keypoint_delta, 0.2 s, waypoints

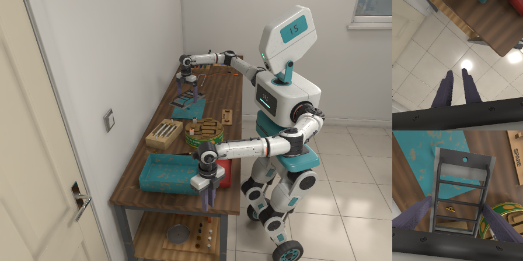R -85 867 1727, 0 100 0, 79 0 -62, 120. L 19 866 795, 0 100 0, 75 0 66, 21. Base. Camera 1025, -2 54 84, 100 3 0

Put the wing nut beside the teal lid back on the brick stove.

R502498500508500494492500506 L500500500499499501499499501 B500500549
